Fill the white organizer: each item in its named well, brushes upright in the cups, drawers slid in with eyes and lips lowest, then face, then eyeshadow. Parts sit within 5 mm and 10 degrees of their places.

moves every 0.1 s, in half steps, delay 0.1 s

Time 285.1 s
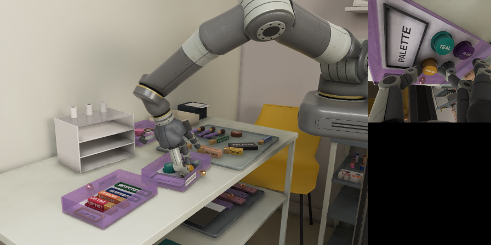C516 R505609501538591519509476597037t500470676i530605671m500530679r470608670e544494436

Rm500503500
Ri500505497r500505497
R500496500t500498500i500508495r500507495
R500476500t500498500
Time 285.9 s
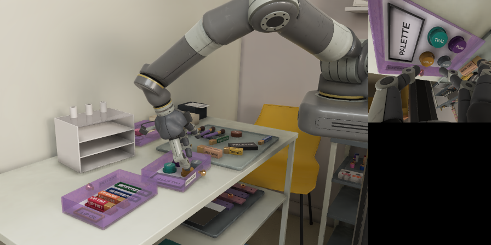C516 R506597503537591518516475595053t500461676i530619662m500538678r470619662e548487436

R543468590514542512500i500505496r500505496
R552482607517554515500
R555490612519560515500i500500499
R555496610521564517500i500503497e466532526
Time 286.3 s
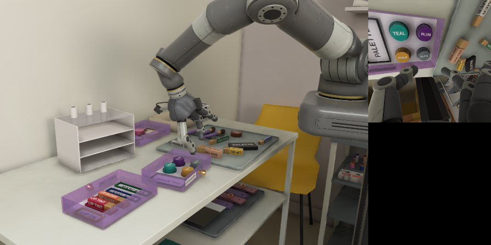C516 R516593522534593516548469582057t500459676i530622660m500539678r470625657e544486441

R552498605521566517500
R551500601519564517500
R551500599517564515500r500500499
R549500597517566515500i500504496
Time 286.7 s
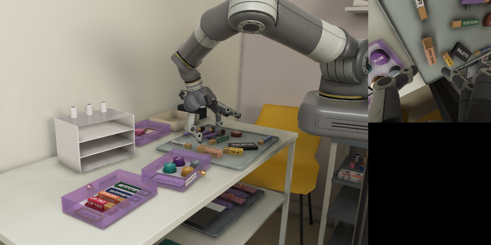C516 R529592547529595513587469538057t500459676i530622659m500540678r470624658e536493450

R548500595517566515500i500504496r500501499
R549500597516566513500r500503497e459540570
R549500599514566514500r500503497e460542578
R549502599514566514500r500505496
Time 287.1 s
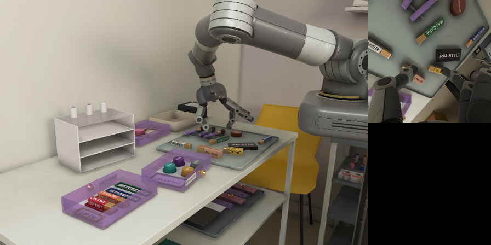C516 R538593566525596511597476492057t500459676i530622659m500540678r470621660e527501466

R552500603513566514500r500503497
R555502608513566514500
R557508610512564512500r500504496
R554516606510558511500r500503497
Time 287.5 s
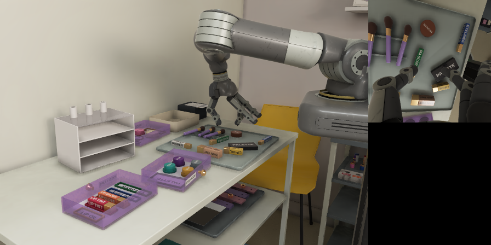C516 R550593589520598508581488443057t500459676i530622660m500540678r470620661e522508491

R549524597508550509500
R536532569505536507500e503540581
R520534537505522505500r500503497e501542540
R507522515504512501500e501524516
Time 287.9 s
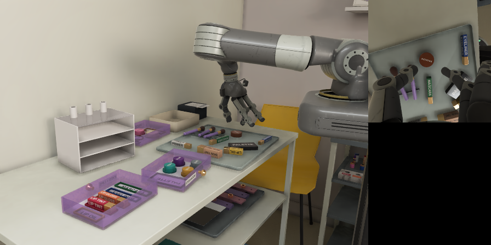C516 R559599607516599506558495419057t500459676i530622660m500540678r470619662e522516510

R501510506r500503497e501508506
Rr500506495e500506500
R500498500
Rr500507493
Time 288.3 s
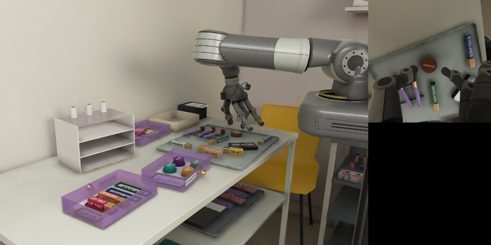C516 R560601609516598507555496417057t500459676i530622660m500540678r470620661e522517510

Rr500503497
Rr500502498
Rr500504496
hold
Rr500504496
Rr500503497
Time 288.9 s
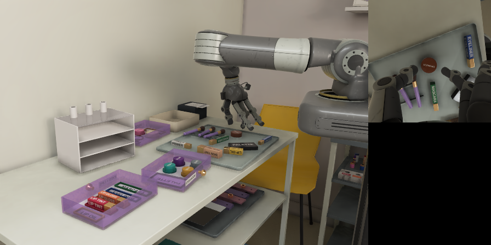C516 R560601609516598507555497417057t500459676i530622660m500540678r470622660e522517510

hold
R500504500m500499500
R500524502500502502500r500503497
R501542506
R501544504
R500534500t500504500i500503497m500496500
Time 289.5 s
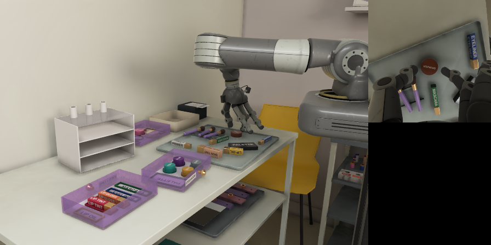C516 R560607609516599507555497416057t500459676i530622660m500539678r470621661e522521511

R500518500t500505500m500495500
R500508500t500505500m500495500
R500502500t500505500m500495500
Rt500505500m500495500
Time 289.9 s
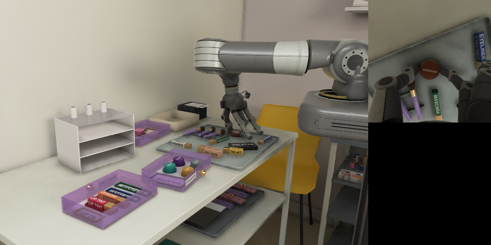C516 R560611609516599507555497416047t500464676i530621660m500534678r470621661e522523512

Rt500501500m500499500
Rt500503499i500502498m500494498r500503497
R500496500500498500500t500506498i500498501m500489497r500499501
R491474497500492500500t500508498i500494505m500488497r500495504
R477450496500482500500i500493505r500493506
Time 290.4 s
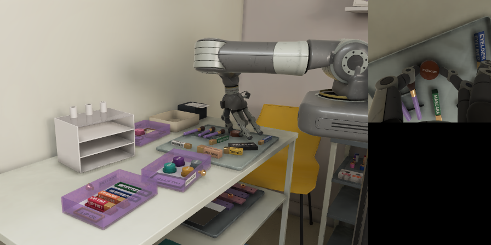C516 R560610609516599507556497417045t500464676i530617663m500533678r470619662e522521511

R444444491500466500500t500508498i500495504m500488497r500492506e496462466
R411452487500452500500i500496503r500493505
R388466482500442500500i500499501
R381478481500434500500
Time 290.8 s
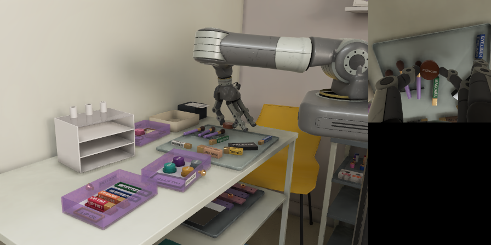C516 R542598607512599512581497441044t500465676i530609670m500532678r470607671e521513502

R383490481500430500500
R388494482500430500500i500499500r500502499
R390494484500430502500e503480481
R392496484500430502500i500498501e502484489
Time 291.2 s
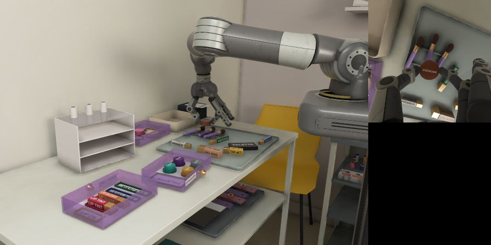C516 R519597604506599516599497485044t500465676i530608670m500532678r470607671e522507496

R394496483500430502500i500495503e504480497
R394496485500430502500i500493504e505478503
R394496485500430502500e504482513
R390496484500430502500e504486522
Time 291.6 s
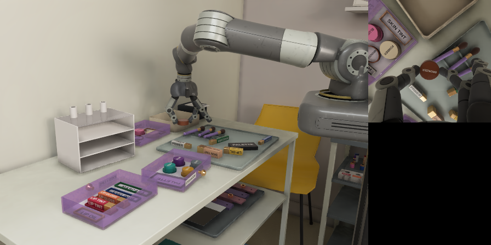C516 R492596600495599516590497544044t500465676i530602674m500532678r470608670e523503497

R384498483500430502500i500497501e503494530
R382498483500432502500e501504540
R384500485500438502500i500497501e501514544
R390504486500448502500i500496501e501526553
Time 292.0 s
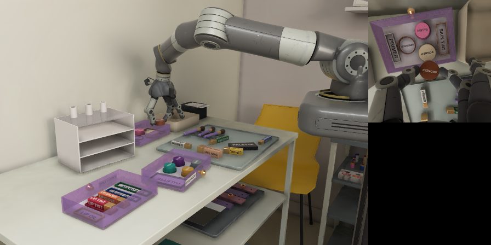C516 R466596596488599512556496583044t500465676i530598675m500532678r470608670e523504505

R415512488498462502500
R446516493498476502500
R473512498500490502500
R490506500500496502500
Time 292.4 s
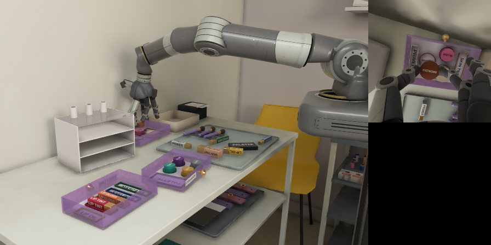C516 R453598595486599509537497593044t500465676i530595676m500532678r470608670e523510513

R496502501
hold
hold
hold
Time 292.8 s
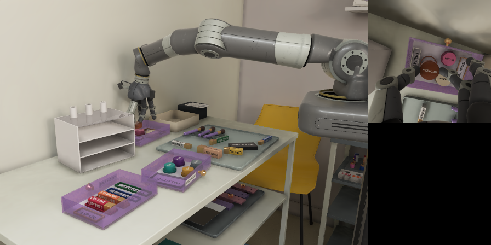C516 R452598595485598509537497593044t500465676i530595676m500532678r470608670e524510514

hold
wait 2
R498512500497500492500
R496526499493502485500
R498538500496502488500
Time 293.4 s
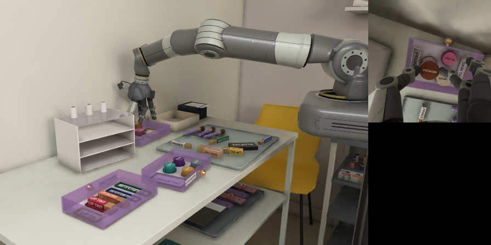C516 R452601594491599507537497593044t500465676i530595676m500532678r470608670e524515519

R500538500499500496500
R500530498
R500524500t500506499m500491498
R500514500t500502500m500497500
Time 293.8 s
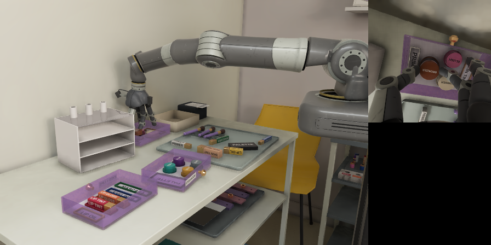C516 R452608594493600506537497593044t500465676i530595676m500532678r470608670e525520521

R500504500t500499500m500501500
Rt500498500m500502500
Rt500497500m500503500
Rt500497500
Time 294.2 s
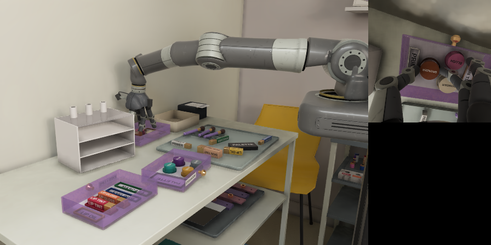C516 R452609594493600506537497593049t500463676i530595676m500535678r470608670e525520521

Ri500504498m500502500r500502499
R500496500t500504500i500530481m500496500r500516487
R500478500t500512500m500488500r500516487
R504456499m500488500
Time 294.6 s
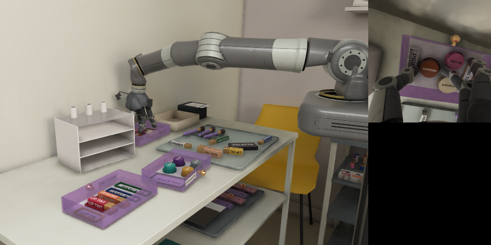C516 R452607595493600506537497593044t500465676i530617663m500532678r470617664e525519521

R517444491500502500500t500502500i500507494m500497500
R534446482500506500500t500505499i500498502m500493498r500502498e492448442
R551460475502508502500t500501500i500501499m500498500r500503497e491448420
R564476469502510502500t500505499i500499501m500494499r500502498e496446416
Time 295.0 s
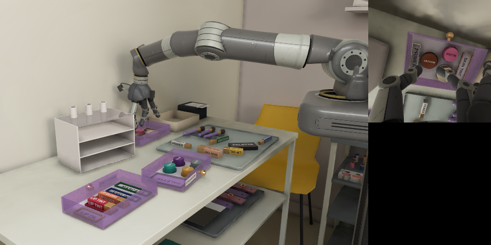C516 R457597592492599507540497592030t500471676i530623658m500525677r470621661e523508509

R573486465502512502500t500500501i500501499m500501501r500504496
R581494462504512501500t500501500i500501499m500499500
R588500459504512501500t500503499i500498501m500495498r500503497
R592506456502514502500t500501500i500501499m500499500r500505495e513464423
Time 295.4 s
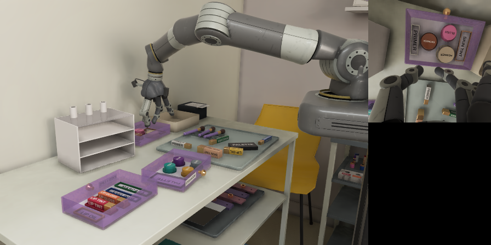C516 R473595584490599511547496588027t500472676i530623658m500523678r470619662e524496491

R592512458502514502500t500503499i500499501m500496499r500504496
R572520468502510502500t500500501i500502498m500504502r500505496
R545526478502506500500m500503501
R521522490i500502499
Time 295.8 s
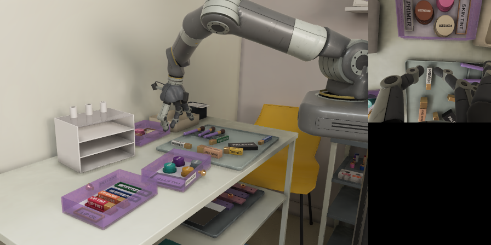C516 R490598576488598514555495583023t500474675i530623658m500521678r470620661e527491480

R508512497r500504496
R504504497
Rr500503497
R500500500r500505496
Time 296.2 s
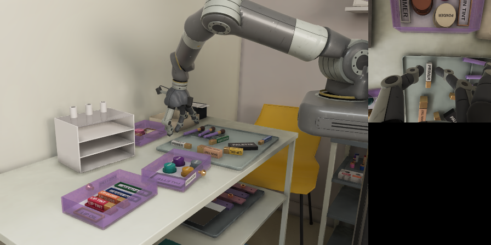C516 R492600575489598514556495583026t500474676i530625657m500523678r470621660e527492479

hold
Rr500503497
hold
hold
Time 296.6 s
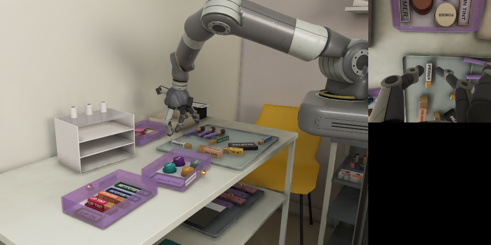C516 R492600575489598514555495583026t500474676i530625657m500523678r470625656e527492479

R500524500t500501500
R500548500500502502500
R500552500e488534504
R500538502t500505500m500496500
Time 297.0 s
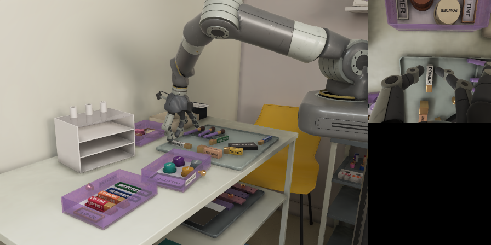C516 R492609575489598514556495583025t500475676i530625657m500523678r470625656e525496480

R502520500t500505500m500495500
R500508500t500505500m500495500
Rt500505500m500495500
Rt500505500m500495500
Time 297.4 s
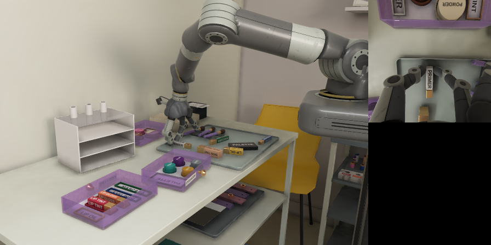C516 R492611575488598514556495583015t500480677i530625657m500518679r470625656e524498481

Rt500503499m500496499r500499501
Rt500507497i500497503m500488495r500494505
R500496500t500512494i500493506m500481491r500493506
R500478500t500513494i500492507m500480491r500493506
R498458500t500514494i500492506m500480491r500492506
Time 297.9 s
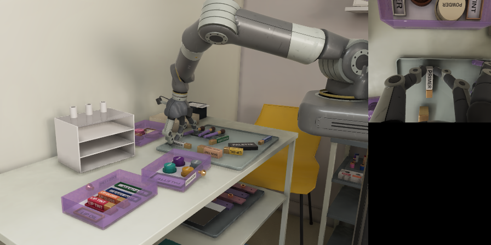C516 R492609575488598514556495583012t500481675i530619662m500517678r470619662e525497480

R480446503503500504500t500513495i500492506r500492506
R461444509506500509500i500492506r500492506
R435444513508498513500i500492505r500492505e506490489
R419444516511498516500i500492505r500492505e502498489
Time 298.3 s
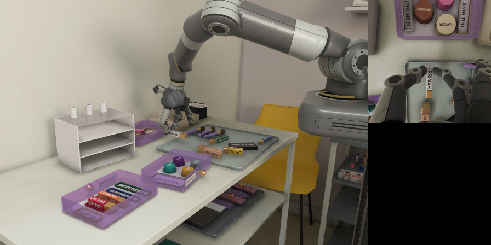C516 R481595577481596519556495583012t500481675i530608670m500517678r470608670e526492478

R410444517514498520500i500495503r500492505e501500492
R408446518514498522500i500494503r500492505e501498496
R406448520514496522500e500504500
R404448520514496522500i500495503r500497501e496510503
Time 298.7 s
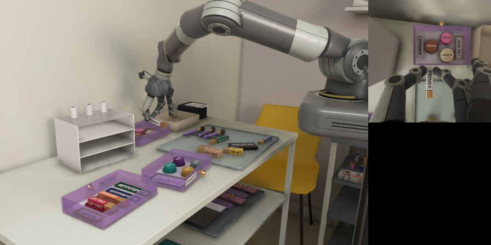C516 R461583582466590528555495583012t500481675i530601673m500517678r470600675e526493478

R408452518512498520500i500495502
R417456516511498518500r500499500
R436466515509498515500r500497501
R455476510i500497501r500496502
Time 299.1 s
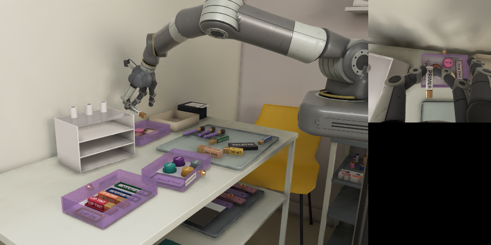C516 R445575585457584533554495584012t500481675i530597675m500517678r470598675e525495480

R475488506503500506500
R488496504
R498498500
hold
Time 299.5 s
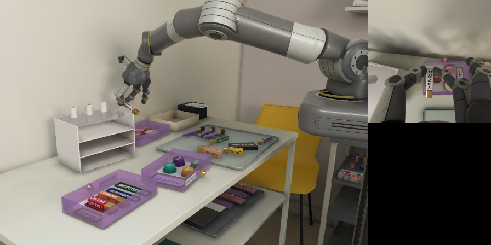C516 R442573586455583534554495584012t500481675i530595676m500517678r470595676e525496481

hold
hold
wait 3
R500522500
R500544502500502500500e492530499
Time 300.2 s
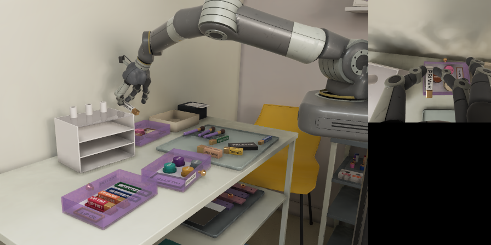C516 R442575586455583534554496584012t500481675i530595676m500517678r470595676e525496481

R502556502
R502556500502502500500
R502556500
R500558500500502500500
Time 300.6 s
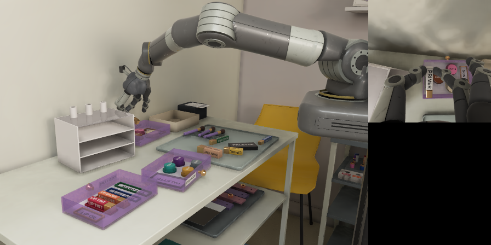C516 R442586586456583535556495583012t500481675i530595676m500517678r470595676e523503481

R500558500500502500500
R502554500e494538499
R502544500e496532499
R500534500t500510497m500484494e498520500
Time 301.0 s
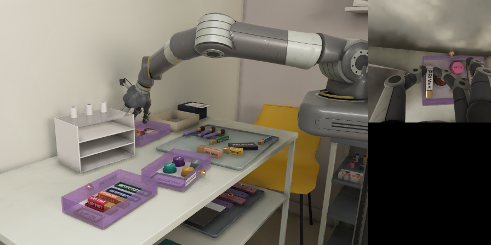C516 R442598586456583535556495582012t500481675i530595676m500517678r470595676e522510482

R500520500t500503499m500495498e500508500
Rt500499500m500501500
Rt500498500m500502500
Rt500497500m500503500
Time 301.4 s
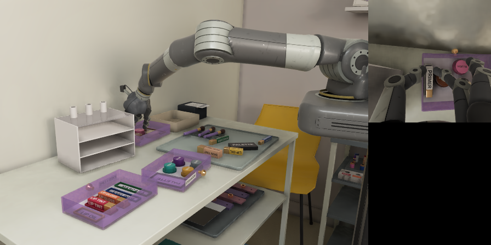C516 R442602586456583535556495582016t500480676i530595676m500519678r470595676e522512482

hold
R500500500
Rt500499500i500512494r500512493
R502496500500502500500t500497500i500520489m500502500r500517491
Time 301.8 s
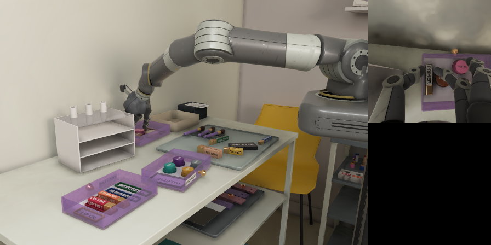C516 R442602586456583535556495582020t500478676i530595676m500521678r470595676e522512482

R511478502496506501500t500497500i500520488r500523485
R523458502492510501500t500497500i500517488m500502500r500517488
R556456507482518503500i500512491r500512490
R585466510474528504500r500507494
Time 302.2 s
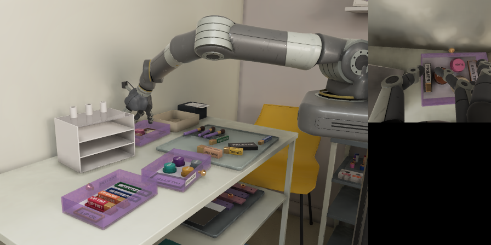C516 R446596586457584534561499579024t500475676i530618662m500523678r470618662e523504482

R608480512468536503500i500504496r500504496e512446508
R618488513464544502500r500503498e511454516
R622494512460550501500i500501499e509460529
R620498512457552499500i500503497
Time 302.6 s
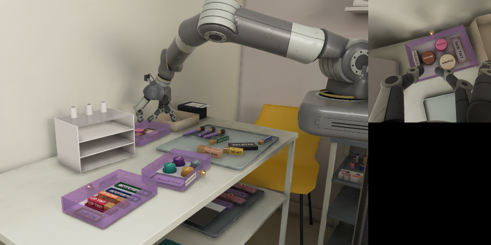C516 R470592588463589525581518555025t500474676i530620661m500523678r470625656e525493484

R616500515459554497500i500503497
R616502513460556492500i500505496
R614500513462558490500
R614500513464558490500i500505496e504492548
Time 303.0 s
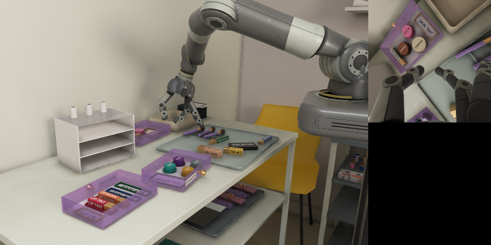C516 R498592591473596509596527504025t500474676i530622660m500523678r470625657e527487494

R616500515465558488500i500504497e502498550
R620502514467558485500i500502498e503500556
R620504514471556483500e504504558
R622508514473554482500e504510562
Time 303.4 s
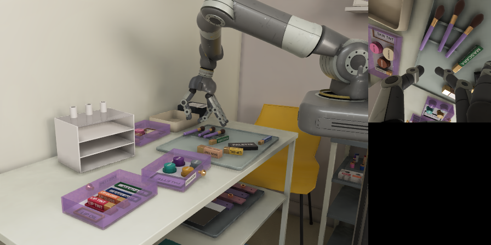C516 R521592593481598497591516463026t500474676i530624657m500523678r470625657e528487505

R616518513477548484500e504516562
R604526513481540485500e504522560
R572532508486528488500e500528547
R541534505492518491500
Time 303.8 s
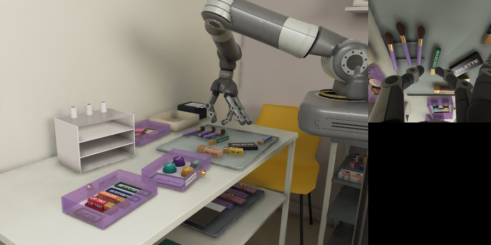C516 R544596595489599486574499433026t500474676i530623659m500523678r470625657e529491517

R519524503497508494500
R508510501498504498500
hold
hold
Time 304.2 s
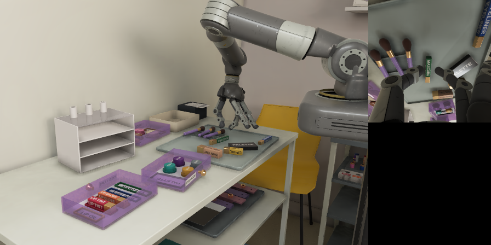C516 R548600595491598484569495428026t500474676i530623659m500523678r470625657e529493519

hold
hold
hold
R500502500
hold
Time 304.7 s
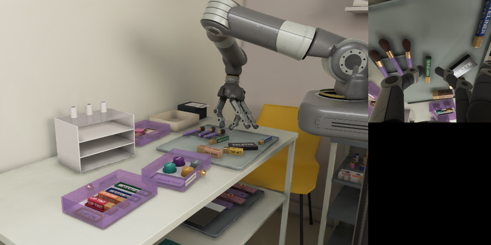C516 R548600595491598484570495428026t500474676i530623659m500523678r470625657e529493519

R500500500
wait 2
R501512504491498508500
R501524508483498517500
R504532512483498517500
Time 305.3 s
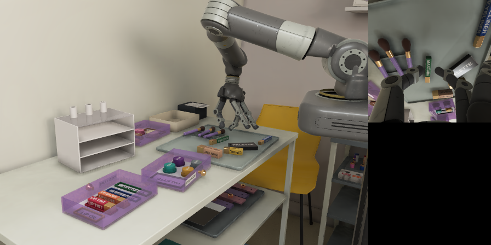C516 R548603596485596478571494429026t500474676i530623659m500523678r470625657e531493526

R503536508488498512500
R500534500495500507500
R500528500t500504500i500502498m500496500
R500516500t500505500m500495500
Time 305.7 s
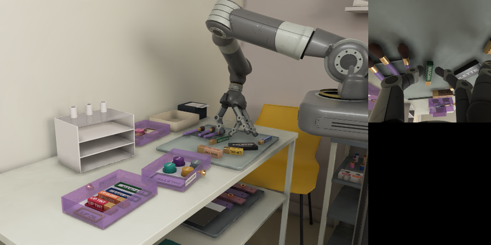C516 R548610596480594472571495430025t500475676i530623659m500523678r470625657e534496534

R500506500t500505500m500495500
Rt500505500m500495500
R502500500t500505500m500495500
Rt500502499m500497499
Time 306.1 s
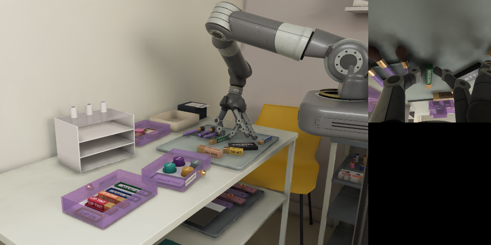C516 R548611596480594473571495430015t500479676i530622660m500518678r470625657e534497534

Rt500506497i500500499m500489495r500497503
R500496500t500511495i500496503m500482492r500493506
R500476500t500513494i500493506m500480491r500491508
R498452498500498500500t500513495i500493505r500492506
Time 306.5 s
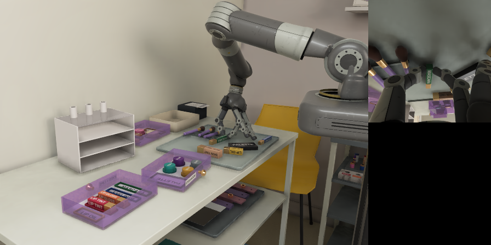C516 R548609596480594473571495430012t500481675i530615665m500517677r470619662e534495534

R490438488500492500500i500495503r500492506
R477434471502484498500i500496503r500492506
R456440444503476495500i500493504r500492505e489456423
R438452419503470495500i500493504r500493505e483462399
